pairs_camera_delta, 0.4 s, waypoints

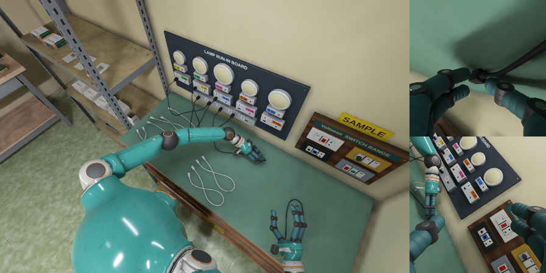R 277 264 721, 1 -87 49, 46 -43 -77, 79, tips 0 -48 146, 12 47 147, -12 48 147. L 301 110 1108, 78 53 33, 7 -60 80, 17, tips 0 17 145, 12 -17 147, -12 -17 147. Base. Camera 1024, -7 -55 -83

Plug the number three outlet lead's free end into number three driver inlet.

R: position x=+0 y=+0 z=+1 rotation rx=+0.1 ry=+0.1 rz=-0.1 grip=+1 thumb thumb_x=+0 thumb_y=+0 thumb_z=+0 index index_x=+0 index_y=+0 index_z=+0 middle middle_x=+0 middle_y=+0 middle_z=+0 | L: position x=+0 y=+0 z=+1 grip=-17 thumb thumb_x=+0 thumb_y=-15 thumb_z=-6 index index_x=+0 index_y=+12 index_z=-4 middle middle_x=+0 middle_y=+12 middle_z=-4 | base forward=+0 left=+0 turn_left=+0.0
